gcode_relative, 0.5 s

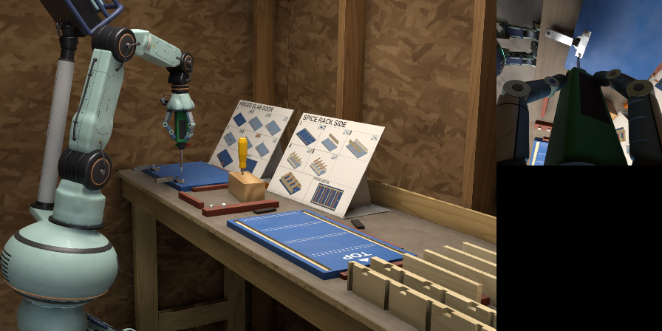R 355 209 187, 1 -1 -100, 98 -19 1, 40, tips 0 -26 144, 26 13 146, -25 14 146. Base. Camera -548 -1992 548, 46 87 -19, 88 -47 0

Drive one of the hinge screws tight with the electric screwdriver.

G91 G1 X1.4 Y-0.7 Z-8.7 A0.2 B-0.7 C0.0 S25.0
M100 (thumb) 0.0 -0.6 1.1
